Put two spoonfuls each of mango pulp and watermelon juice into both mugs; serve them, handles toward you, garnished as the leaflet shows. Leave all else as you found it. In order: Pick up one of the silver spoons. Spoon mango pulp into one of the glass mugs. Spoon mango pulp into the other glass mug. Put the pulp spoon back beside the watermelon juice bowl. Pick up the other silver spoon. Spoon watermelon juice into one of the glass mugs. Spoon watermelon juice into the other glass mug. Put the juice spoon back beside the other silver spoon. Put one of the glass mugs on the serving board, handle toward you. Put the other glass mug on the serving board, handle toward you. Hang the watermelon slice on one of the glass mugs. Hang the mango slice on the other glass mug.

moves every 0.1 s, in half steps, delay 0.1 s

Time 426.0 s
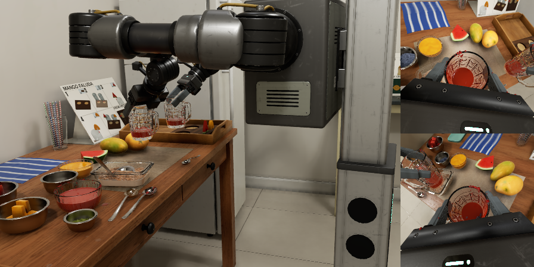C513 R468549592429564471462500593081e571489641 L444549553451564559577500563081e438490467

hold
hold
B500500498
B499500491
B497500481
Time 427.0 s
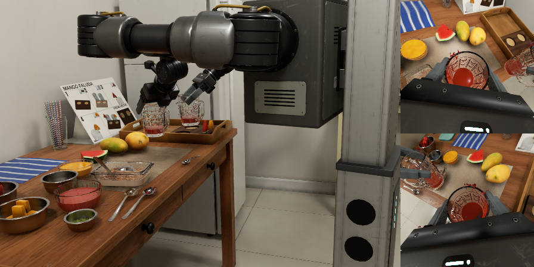C513 R483549602426564479473500596081e591489639 L456549566459564565584500554081e440490481

B490501432
R506496499 B489501427
B488501423
B488501419
L503496497500502500500 B488501417
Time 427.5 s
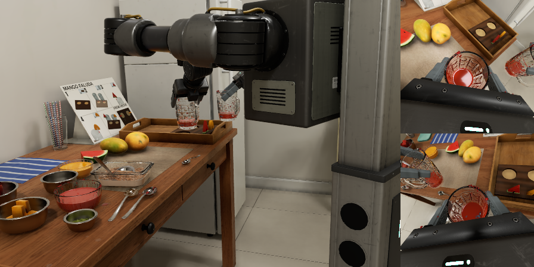C513 R522549618423564499499500600081e636489626 L486549590476564573595500531081e449490512

B487501417
B487501418
B488501420
B489501423
B489501427
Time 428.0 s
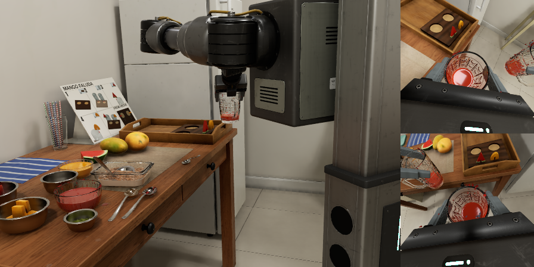C513 R570549623426564522529500596081e681489596 L528549607500564577600500500081e468490543

L498498500 B490501432
B491501439
L497498497 B492501446
R496498499 B493501455
B495501464
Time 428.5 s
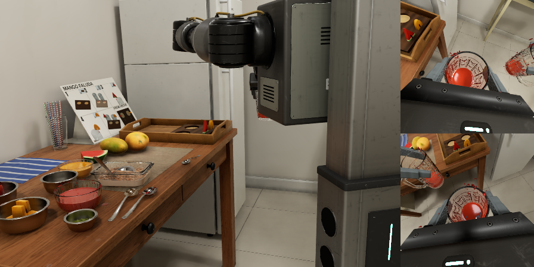C513 R609549616434564539551500586081e710489564 L563549611519564574597500476081e490490564

L496496499 B496501473
R496496499 L496496499 B498500482
R496496499 L494496499500498500500 B499500491
B504500495
B513500492
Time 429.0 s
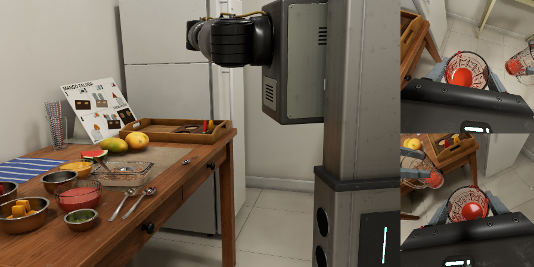C513 R621549612438564545558500581081e718489551 L576549611525564573595500468081e499490570

B524500484
L501502504 B534500475
B543499468
R504500501 L504500501 B551498462
B558498459
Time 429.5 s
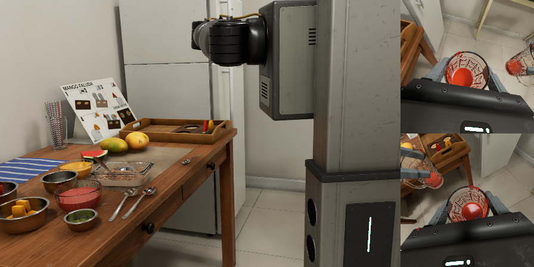C513 R627549621440564548562500578081e722489557 L581549622528564572593500464081e505490588

L502498499 B564497457
B567497455
R502500500 B569497453
R502498499 B570497454
B570497453
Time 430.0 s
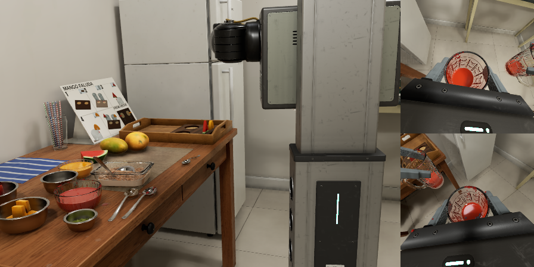C513 R653549648449564557574500567081e734489567 L608549656539564566586500449081e526490633

B566497456
B562497458
B557497462
B550498468
B542498475
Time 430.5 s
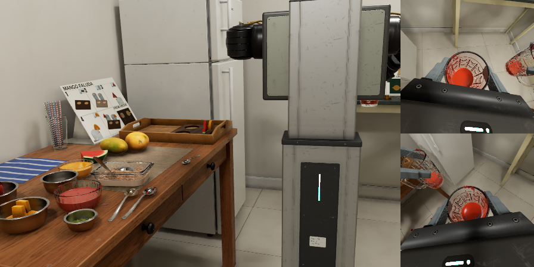C513 R682549668459564565584500554081e748489576 L639549684550564558576500435081e553490674

B533499480
B523499486
R495494497 L493492494 B512499494
L493492494 B504499500
B501499507
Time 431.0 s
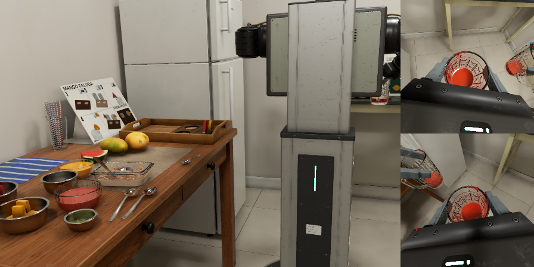C513 R695549677463564567588500548081e755489580 L654550696553565555572500430081e567490691

R497494495 B501499515
B503499523
B505499531
R498498501 L498498501 B506499538
R496496501 L496498501 B507499546
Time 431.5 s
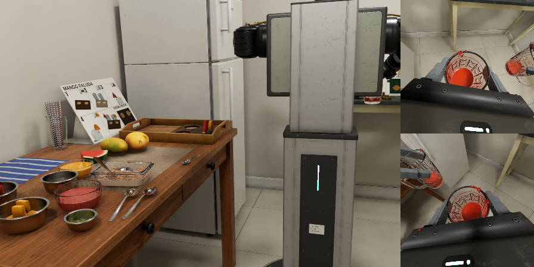C513 R688549684459564565585500553081e754490591 L645549700550564558576500435081e559490691

L494496499 B508500553
B510500560
B511500564
R498498500 L498498500 B512500570
B512500576
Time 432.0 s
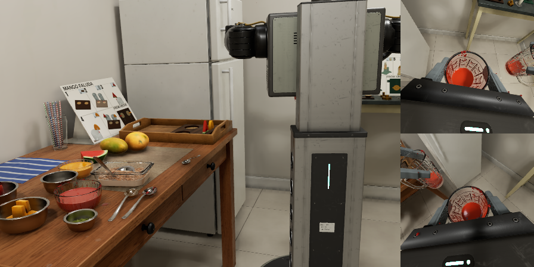C513 R663549703447564556573500569081e746489625 L618549711538564567587500451081e536490685

B512500579
R497496497 B513500583
B514500586
L499496498 B514501589
B515501590
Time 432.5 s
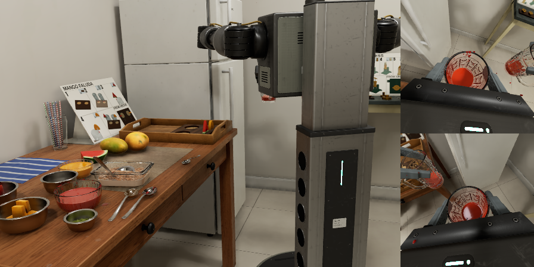C513 R621549722434564539551500586081e723489671 L577549717518564575597500477081e505490669

B515501589
L499496496 B515501590
B514501589
B514501586
B513501584
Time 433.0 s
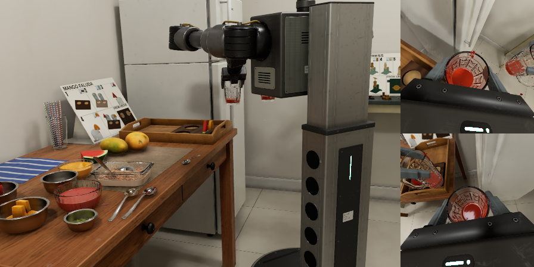C513 R576549729426564518524500597081e684489712 L534549711496564576600500506081e477490642

B513501579
B512501575
L502496499 B512500570
R502496499 B511500564
B510500558
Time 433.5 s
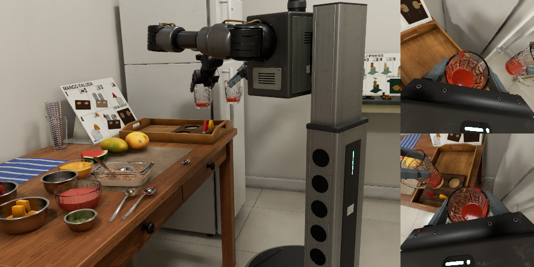C513 R527549722424564495494500600081e641489736 L493549692473564572593500536081e460490612

B508500553
R504496499 L502496499 B507500545
B506500537
L504496499 B505500529
B504500520
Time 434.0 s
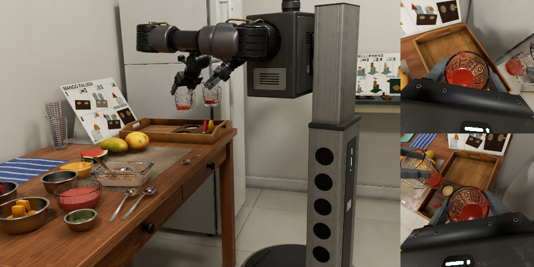C513 R501549710426564482476500597081e610489745 L472549675461564566586500552081e455490591

R504496501 L504496501 B503500512
R506496501 L504496501
hold
R504496499
hold
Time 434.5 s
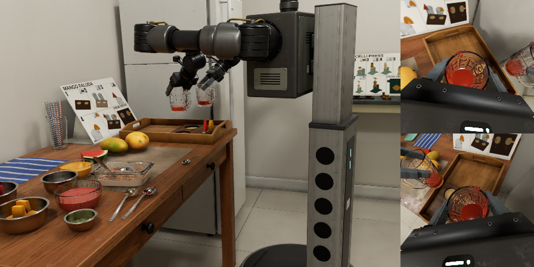C513 R495549708426564478472500596081e603490746 L468549671458564564583500555081e454490586

L500498498
hold
hold
hold
L502510500500486500500e519486531
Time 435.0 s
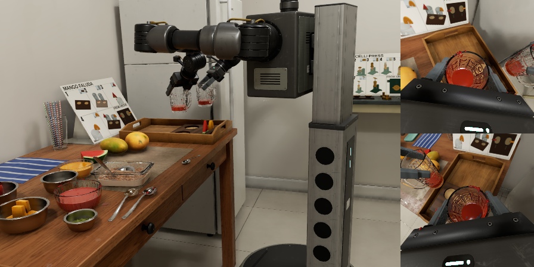C513 R495549708426564478472500596081e603490746 L468549671458564564583500555081e454490586

L503524505500474500500e543470570
L504534509500464500500e566460596
L504538509498460500500e578460598
L503546507498460500500e583478595
L501552502500464502500e576498581
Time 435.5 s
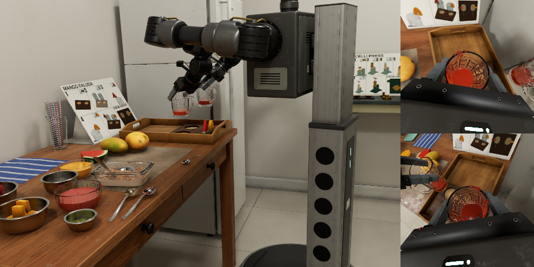C513 R496549708426564479472500596081e603489746 L469556673446565554570500571081e464484602

L502558500500474502500e563510564
L502556499500484500500e545512543
L502550499e531508528
L501538496e515514516
L501520496e506510508
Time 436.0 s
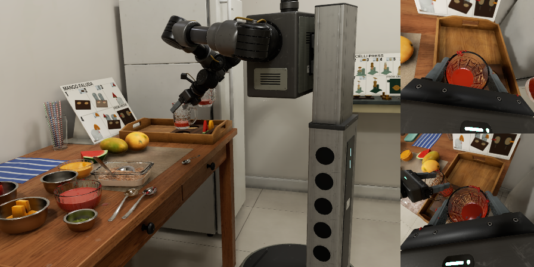C513 R496549708426564478472500596081e603490746 L469570674436564542554500584081e478485616

hold
L502498499
hold
hold
L500498498
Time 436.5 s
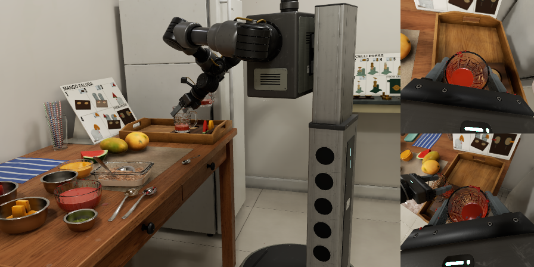C513 R496549708426564478472500596081e603490746 L469573674436564542555500584081e479487617

L498502500
L498506500
L500508498
L502508499
L502508499
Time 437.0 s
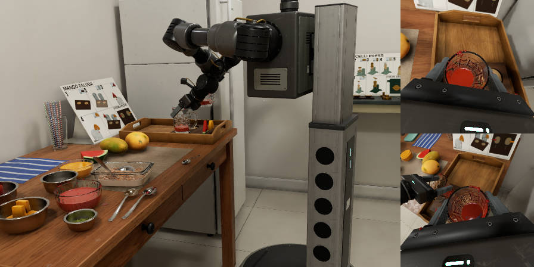C513 R496549708426564479472500596081e603490746 L469574674436564542555500584081e479488617

L500508498
L500508498
L500508498
L502508499
L502496499
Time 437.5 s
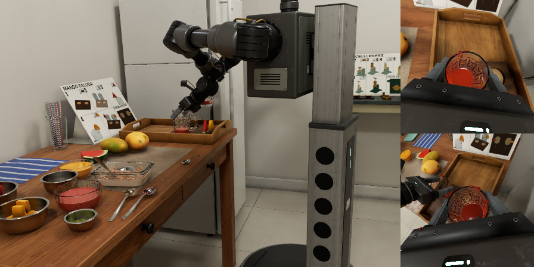C513 R496549708426564479472500596081e603490746 L468576674436564542555500584081e479490617

hold
hold
L500498498
hold
hold
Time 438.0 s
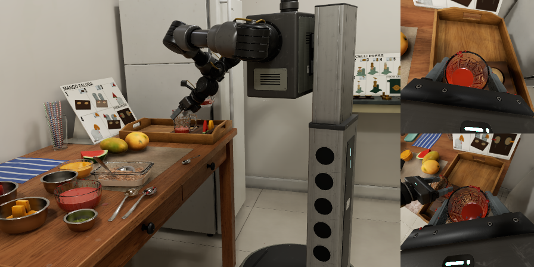C513 R496549708426564478472500596081e603490746 L469576674436565542555500584081e479490617

L500498498500500500519
hold
hold
hold
hold
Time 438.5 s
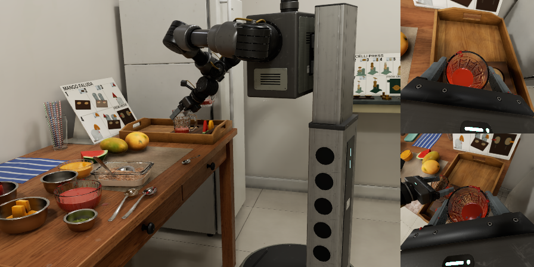C513 R496549708426564479472500596081e603490746 L469576674436564542555500584099e478490617

hold
L507492496
L519474488e513474507
L531458481e526448512
L539448474500504500500e536432514
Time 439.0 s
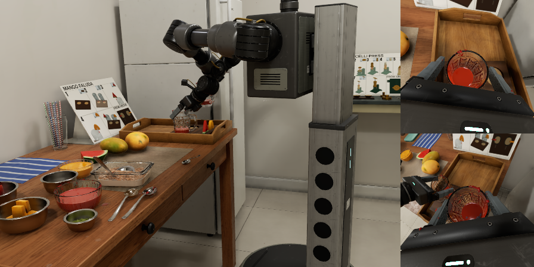C513 R496549708426564478472500596081e603490746 L470574673436565542555500584100e479488617

R494498492500494500500 L546452470501516502460e524434504
R478500480500484500500 L550460469501534502460e499444485
R460506468500472500500 L550474469502548500460
R446508459500462500500 L548482468504556501460
R444516458502460500500 L546486470504558499460
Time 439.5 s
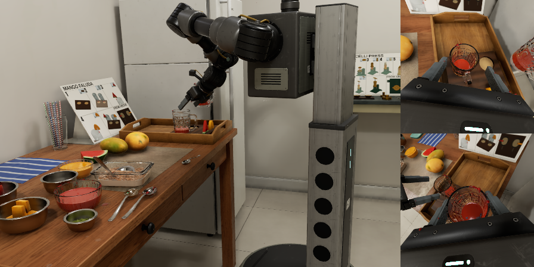C513 R492550705429564471462500593081e598490746 L482564666445563555570500571082e481474616

R449524462502464500500 L548488470504556499460
R460534468500470500500 L548486472504554501469
R474540478500480500500 L548486472504552501500
R484546488500488500500 L543486473504550501500
R494552492500494500500 L541492475506552501500e414624332
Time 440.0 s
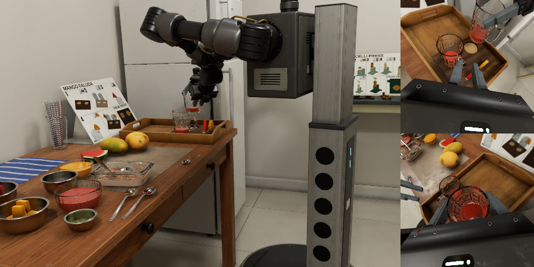C513 R480557696440564452438500578081e582494743 L493561659475562575595499532022e458481592

R497556497500496500500 L538498478506556501500
R502554500 L527514488506558499500
R502544500 L514536501506558499500
R502528500 L497558514508552500500
L485570519506544499500
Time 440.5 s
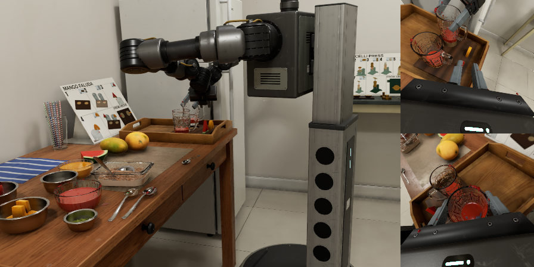C513 R479570695441564450435500576081e578501741 L501564655510560580599499488022e445506559

L481572518504528501500
L483560510502514500500
L491540504
L496518501
hold
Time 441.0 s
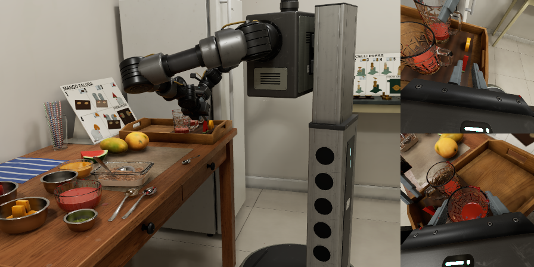C513 R479572695441564450435500576081e578503741 L497578659528558577594500466022e446519553

hold
hold
R502498500
R501502502
R501506502
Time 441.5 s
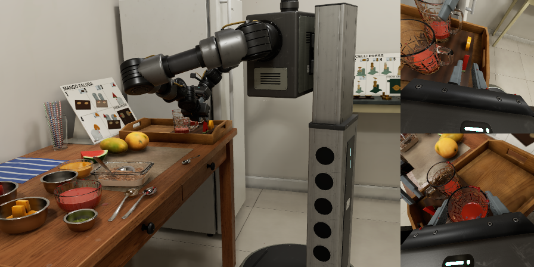C513 R479572695441564450435500576081e578502741 L497579659527558577594500466022e447520553

R501508502
R500508500
R500508500
R500508500
R502508500
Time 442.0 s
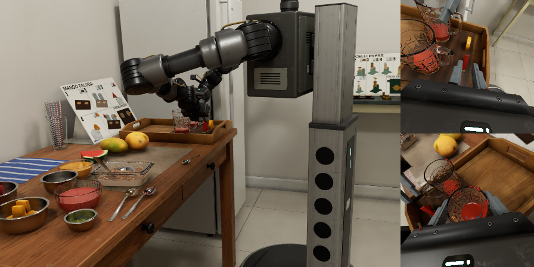C513 R479574696441564450435500576081e578504741 L497579659527558577594500466022e447520553

R502508499
R502498500
hold
hold
hold
